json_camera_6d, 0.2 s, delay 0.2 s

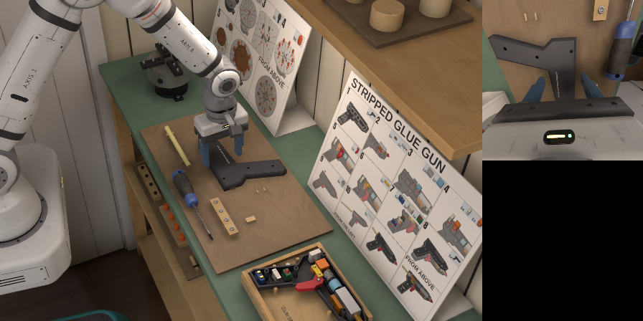R -44 -12 1438, 0 72 69, -89 32 -33, 72. Base. Camera 1035, 0 -72 -69
{"arm": {"position": [-0.044, -0.012, 1.438], "rotation": [0.456, 0.618, -0.640, -0.890, 0.316, -0.330], "gripper": 0.072}, "base": [0.000, 0.000, 0.000]}

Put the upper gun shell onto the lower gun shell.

{"arm": {"position": [-0.043, 0.001, 1.451], "rotation": [0.456, 0.618, -0.640, -0.890, 0.315, -0.330], "gripper": 0.072}, "base": [0.000, 0.000, 0.000]}
